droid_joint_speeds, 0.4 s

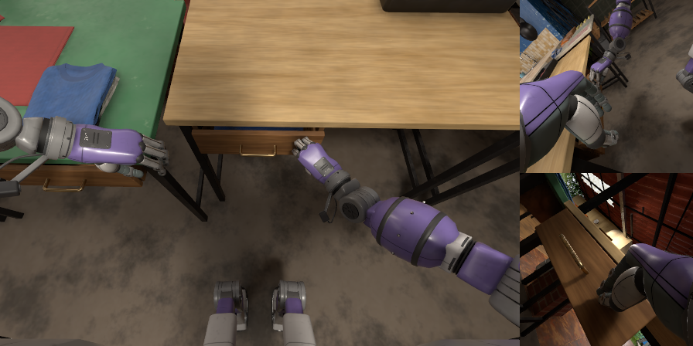R joints 34 41 -57 87 -126 -27 142, 470 -106 718, 73 25 -64, 39 61 69, 0, tips 14 40 124, 22 49 125, 4 50 125, -11 43 117. L joints 98 86 -102 122 119 -37 -74, 340 227 862, 7 -14 -99, -15 98 -15, 34, tips 15 -23 124, 21 -71 125, 4 -71 125, -12 -72 122. Torso joints 427. Base. Head 0 66. Camera 146 0 1285, 41 0 -91, 0 -100 0

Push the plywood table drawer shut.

[0.04, -0.01, -0.02, -0.04, -0.01, 0.00, 0.03, 1.00, 0.000, 0.000, 0.000, 0.000, 0.000, 0.000, 0.000, 0.000, 0.000, 0.000, 0.000, 0.000, 0.00, 0.00, 0.00, 0.00, 0.00, 0.00, 0.00, 0.65, 0.000, 0.000, 0.000, 0.000, 0.000, 0.000, 0.000, 0.000, 0.000, 0.000, 0.000, 0.000, 0.000, 0.000, 0.000, 0.000, 0.00, 0.00]
